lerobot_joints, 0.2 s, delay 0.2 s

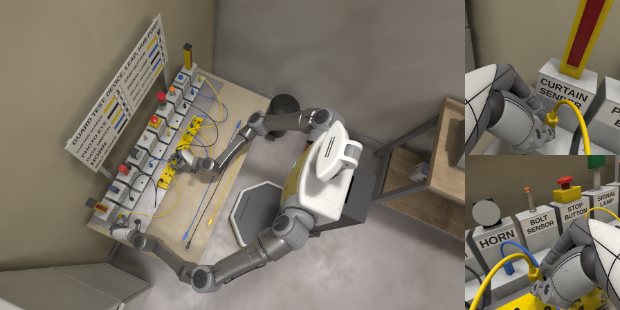R joints 41 12 -77 73 -26 -65 155, 688 89 90, 56 52 -64, 76 -64 14, 2, tips 16 37 134, 17 61 135, 7 48 68, -11 46 61. L joints 34 52 -59 60 -2 -8 138, 779 443 86, 47 -53 -71, -76 -65 -2, 2, tips 16 -37 134, 17 -61 135, 7 -49 68, -11 -47 60. Torso joints 871. Base. Camera 341 439 1580, 4 -34 -94, -91 -40 10
{"right_j1.pos": 41.3, "right_j2.pos": 11.8, "right_j3.pos": -77.4, "right_j4.pos": 72.6, "right_j5.pos": -26.0, "right_j6.pos": -64.9, "right_j7.pos": 155.5, "right_grip.pos": 2, "right_thumb_x.pos": 16.4, "right_thumb_y.pos": 37.0, "right_thumb_z.pos": 133.6, "right_index_x.pos": 17.3, "right_index_y.pos": 61.4, "right_index_z.pos": 135.0, "right_middle_x.pos": 7.2, "right_middle_y.pos": 48.3, "right_middle_z.pos": 68.1, "right_ring_x.pos": -10.8, "right_ring_y.pos": 46.2, "right_ring_z.pos": 60.6, "left_j1.pos": 33.7, "left_j2.pos": 52.3, "left_j3.pos": -59.3, "left_j4.pos": 60.0, "left_j5.pos": -2.0, "left_j6.pos": -8.1, "left_j7.pos": 137.9, "left_grip.pos": 2, "left_thumb_x.pos": 16.3, "left_thumb_y.pos": -37.0, "left_thumb_z.pos": 133.9, "left_index_x.pos": 17.5, "left_index_y.pos": -61.4, "left_index_z.pos": 135.2, "left_middle_x.pos": 6.7, "left_middle_y.pos": -48.6, "left_middle_z.pos": 68.2, "left_ring_x.pos": -10.6, "left_ring_y.pos": -46.8, "left_ring_z.pos": 60.2, "t1.pos": 871.3, "forward.pos": 0.0, "left.pos": 0.0, "turn_left.pos": 0.0}

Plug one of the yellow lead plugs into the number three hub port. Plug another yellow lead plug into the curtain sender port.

{"right_j1.pos": 40.9, "right_j2.pos": 11.2, "right_j3.pos": -77.6, "right_j4.pos": 70.8, "right_j5.pos": -26.9, "right_j6.pos": -63.7, "right_j7.pos": 156.5, "right_grip.pos": 0, "right_thumb_x.pos": 20.3, "right_thumb_y.pos": 69.9, "right_thumb_z.pos": 119.6, "right_index_x.pos": 24.3, "right_index_y.pos": 29.5, "right_index_z.pos": 119.0, "right_middle_x.pos": 7.1, "right_middle_y.pos": 47.7, "right_middle_z.pos": 68.4, "right_ring_x.pos": -10.8, "right_ring_y.pos": 45.5, "right_ring_z.pos": 60.9, "left_j1.pos": 33.3, "left_j2.pos": 51.1, "left_j3.pos": -58.3, "left_j4.pos": 58.3, "left_j5.pos": -2.5, "left_j6.pos": -7.3, "left_j7.pos": 137.2, "left_grip.pos": 0, "left_thumb_x.pos": 20.2, "left_thumb_y.pos": -69.7, "left_thumb_z.pos": 119.0, "left_index_x.pos": 23.8, "left_index_y.pos": -29.2, "left_index_z.pos": 118.4, "left_middle_x.pos": 6.7, "left_middle_y.pos": -48.0, "left_middle_z.pos": 68.4, "left_ring_x.pos": -10.6, "left_ring_y.pos": -46.1, "left_ring_z.pos": 60.6, "t1.pos": 871.2, "forward.pos": 0.0, "left.pos": 0.0, "turn_left.pos": 0.0}
